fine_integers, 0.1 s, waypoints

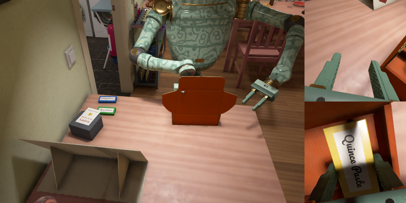R 483 -162 72, 13 -1 -99, -12 -99 0, 57. L 626 110 173, 40 -77 -51, -89 -46 0, 46. Base. Camera 1371 -395 826, -78 6 -63, 8 100 -1
48314,-16194,7162,31236,-1956,2026,5668,62564,11017,17318,20079,-12291,11532,4641,0,0,0

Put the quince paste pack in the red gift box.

48597,-16216,4809,31244,-1944,2080,5477,62542,10985,17363,20093,-12146,11595,4641,6,11,6
